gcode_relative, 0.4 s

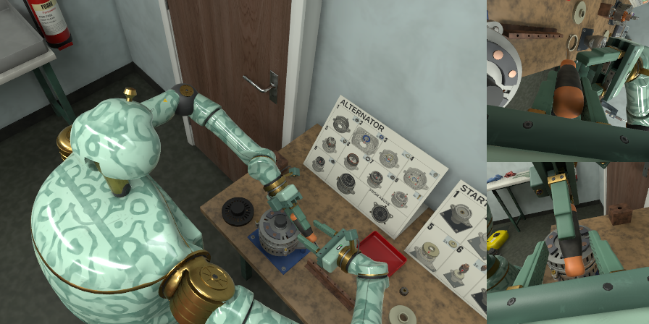R 412 -195 216, -3 97 -24, 100 4 1, 55. L 412 -166 213, 0 -82 -57, -1 -57 82, 29. Base. Camera -71 -521 1283, 38 47 -80, 76 -65 -3

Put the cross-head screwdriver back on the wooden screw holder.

T1 G91 G1 X0.1 Y13.2 Z-6.7
T2 G91 G1 X0.0 Y0.0 Z0.0 A0.0 B0.0 C0.0 S0.1
